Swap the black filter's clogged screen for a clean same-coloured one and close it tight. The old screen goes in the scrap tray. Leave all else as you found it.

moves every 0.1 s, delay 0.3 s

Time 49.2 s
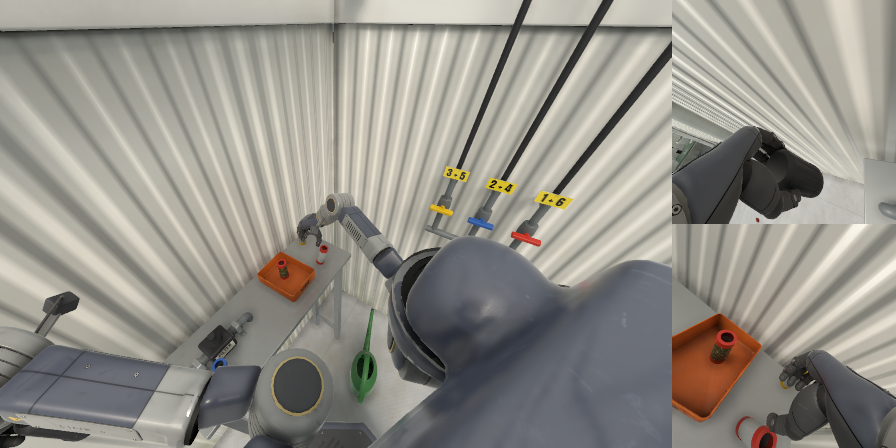C543 R476654392500600500412499547048t515516625i521579626m504579625r488579622l472580609e544617320 L385616262500600500599500517047t515483624i521421625m504422626r487429621l472426609e486587261

hold
hold
R502495492
R504491487
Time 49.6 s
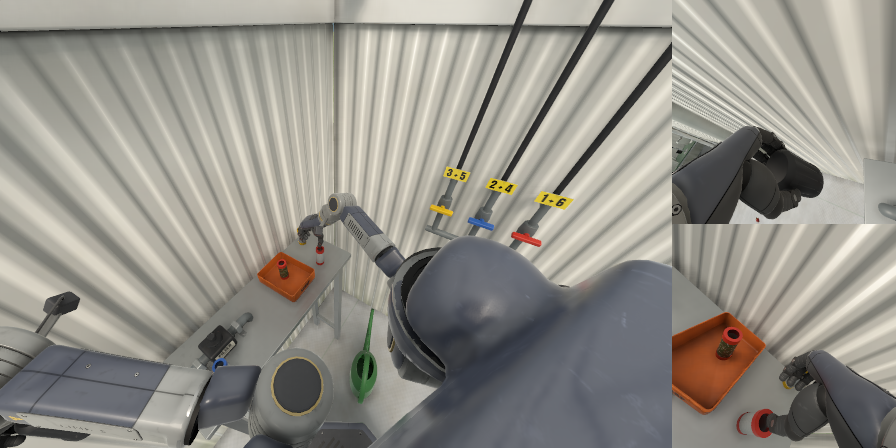C543 R477654391500600500410500544048t515515625i521579626m504579625r488579622l472580609e545617320 L385617262500600500599500517047t515483624i521421625m504422626r487429621l472426609e486587261

R504490485
R504491487
R502495492
hold
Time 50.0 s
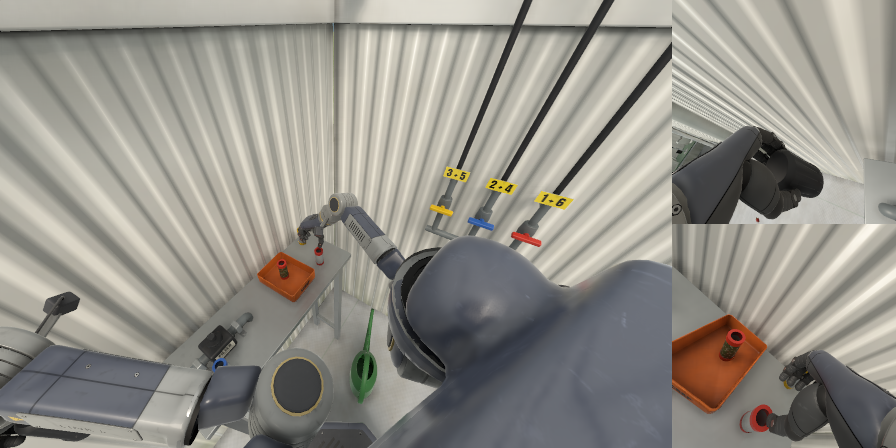C543 R477652389500600500410500544048t515515625i521579626m504579625r488579622l472580609e546618318 L385617262500600500599500517047t515483624i521421625m504422626r487429621l472426609e486587261

R500499499
hold
hold
R505498499500501500500
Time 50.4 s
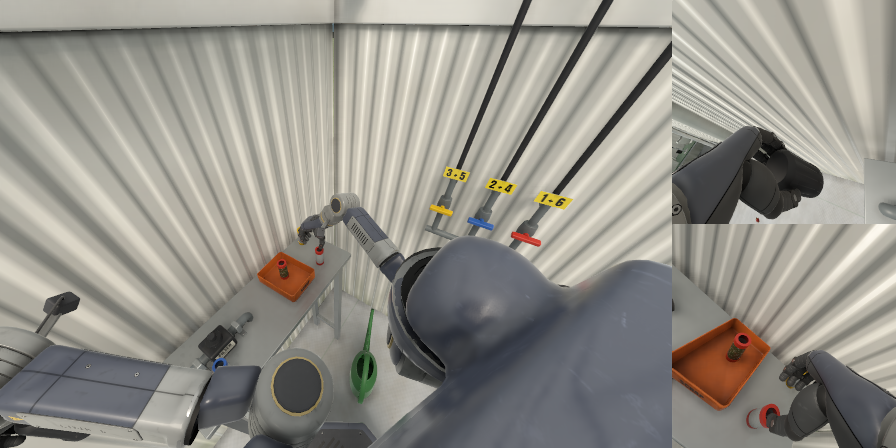C543 R478650386500600501410500544048t515515625i521579626m504579625r488579622l472580609e547619317 L385617262500600500599500517047t515483624i521421625m504422626r487429621l472426609e486588261

R509498500500502500500
R510499500500502500500
R509499500500502500500
hold
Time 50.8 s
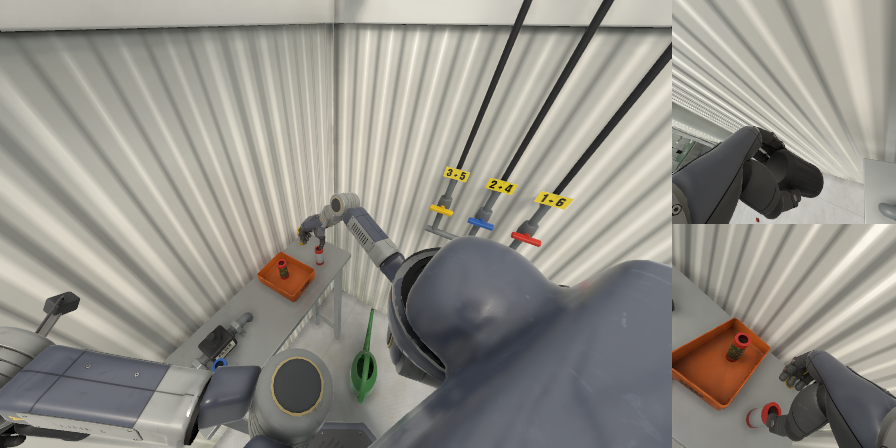C543 R479650386500600500410500545048t515515625i521579626m504579625r488579622l472580609e547619316 L385617262500600500599500517047t515483624i521421625m504422626r487429621l472426609e486588261

R502499499
hold
hold
Lt501469492m502511497
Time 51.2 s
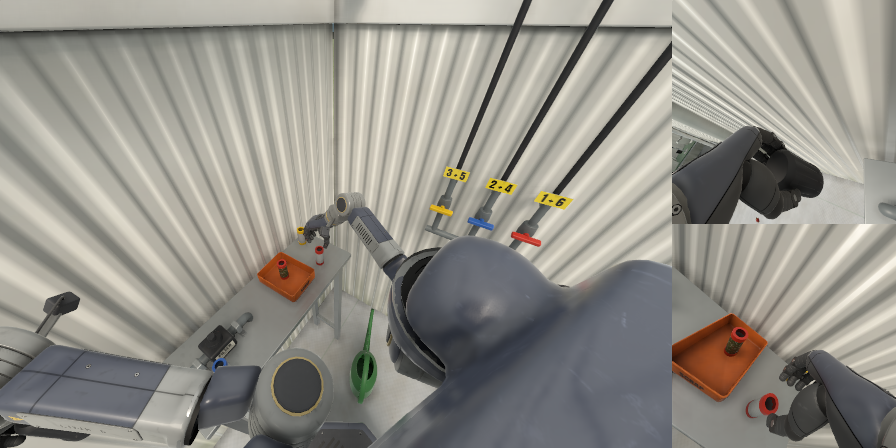C543 R483650387500600500412500547048t515515625i521579626m504579625r488579622l472580609e548620315 L385617262500600500599500517047t515483624i521421625m504422626r487429621l472426609e486588261

R500503498
R502510499
R503516499
R502520498
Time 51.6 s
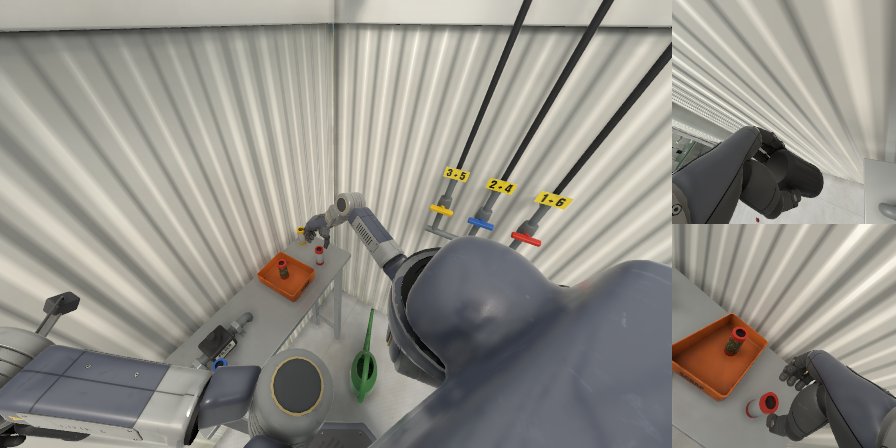C543 R483650387500600500412500547048t515515625i521579626m504579625r488579622l472580609e549620315 L385617262500600500599500517047t515483624i521421625m504422626r487429621l472426609e486588261

R501520498
R500516498
R500509498
R500503499 Lt503469492i498520496m500512497
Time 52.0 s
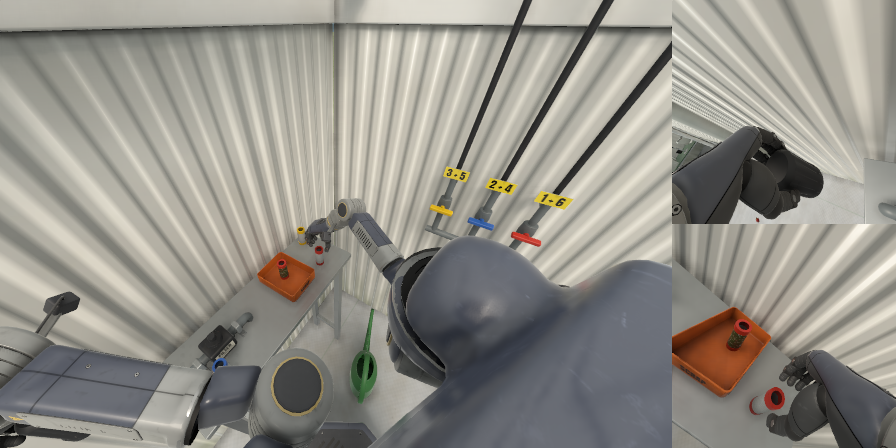C543 R484657387500600500412500547048t515515625i521579626m504579625r488579622l472580609e548622313 L385617262500600500599500517047t514483624i522421625m505422626r487429621l472426609e486588261

hold
hold
hold
Rt500509500i500491500m500492501r500491500l500492500
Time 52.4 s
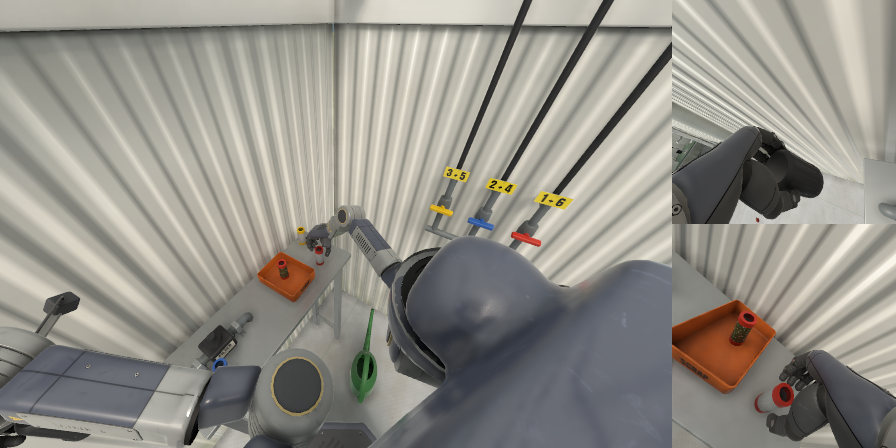C543 R484662387500600500412500547048t515515625i521579626m504579625r488579622l472580609e547623311 L385617262500600500599500517047t514483624i522421625m505422626r487429621l472426609e486588261

Rt500513500i500487500m500489501r500488500l500489500
Ri500487499m500488500r500488500l500489500
Rt500506499r500494500
Rt500501499i500498499r500495500l500495500
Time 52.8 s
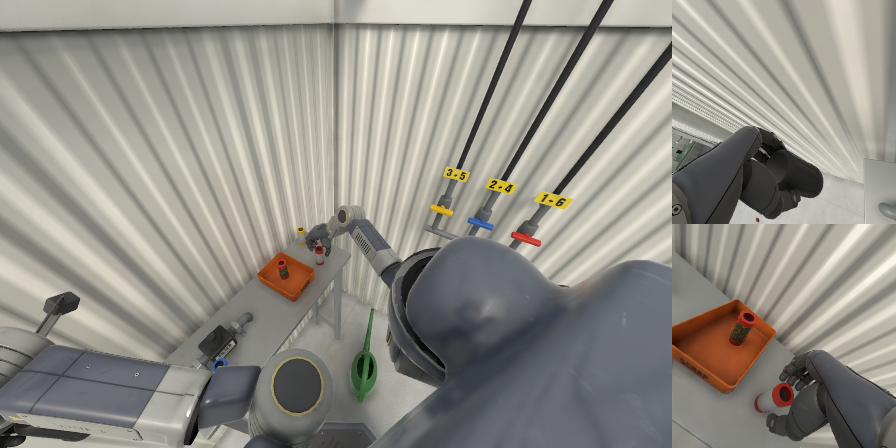C543 R484662387500600500412500547046t515516625i521577626m504578625r488577622l472579609e547623312 L385617262500600500599500517047t515483624i521421625m504422626r487429621l472426609e486588261

Rt500509497i500496499m500498499r500495500l500495500
Rt501518495i500493498m500497498
Rt502524493i499489497m500495498
R500494498t502521494m500494498
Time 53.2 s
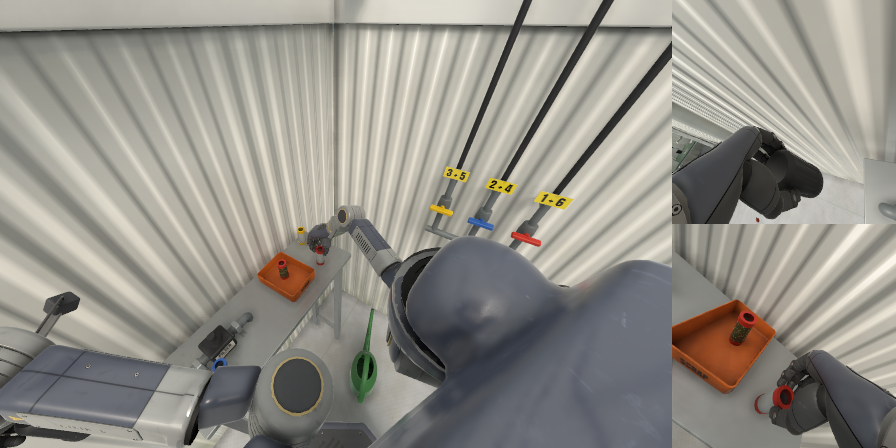C543 R484662387500600500412500547027t515525625i521566625m504568626r488565622l472568609e547623312 L385617262500600500599500517047t515483624i521421625m504422626r487429621l472426609e486588261

R500485498i499488497m500493498 Lt504469492
R500473499
R500462499e506488514
R498454497
